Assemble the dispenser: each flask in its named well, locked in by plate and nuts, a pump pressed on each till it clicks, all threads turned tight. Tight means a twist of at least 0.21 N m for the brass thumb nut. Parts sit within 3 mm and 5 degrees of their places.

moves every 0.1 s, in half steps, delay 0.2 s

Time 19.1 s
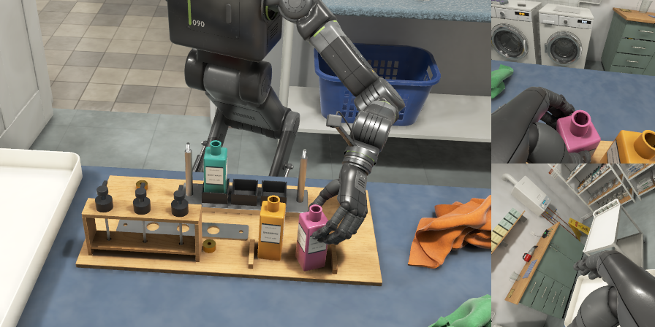C536 R399599570515518403402517488096t515488623i521606624m504606625r487607622l472604602e364626660 L540705482435574483476500597042t516482624i522425625m504425625r488426622l472430609e588694585

Lt499478495i499514497m500507498
L498490500t499482496i499512498m500506498r500502500
L498476500t499483496i499511498r500501500
L498448500t500481497i500512498
L499420502t501474494i500516497m500508498r500503500
L499398504t502467491i500519495m500510497r500504499
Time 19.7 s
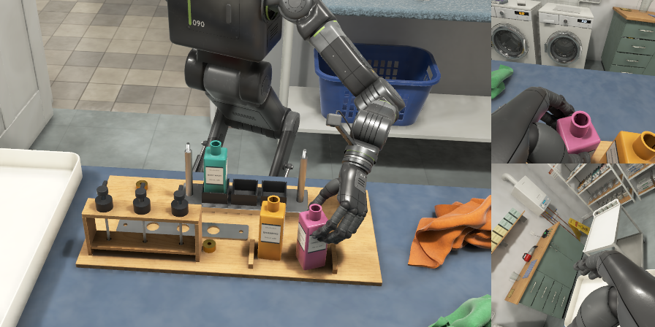C536 R399599570515518403402517488096t515488623i521606624m504606625r487607622l472604602e364626660 L540702482435574484476500597043t515483624i521425625m504425625r487425622l472430609e588693584

L499386504t503466490i499519495
L500386502500502500500
L500398500500506500500
L497414505500508500500t502468491
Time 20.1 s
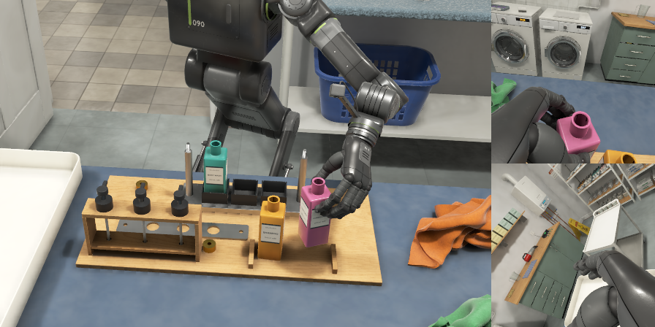C536 R399599570515518403402517488096t515488623i521606624m504606625r487607622l472604602e364626660 L540685482435574484476500597042t514483624i521426625m504426625r487426621l472430609e588687580

L491438515498508500500t502469492i500518496m501509498
L477456532498510500500t502471493i500517497
L462466553500512500500t502473493i500516496m500508498r500503500
L448476573500514500500t501474494i499516497m500508498r500502500
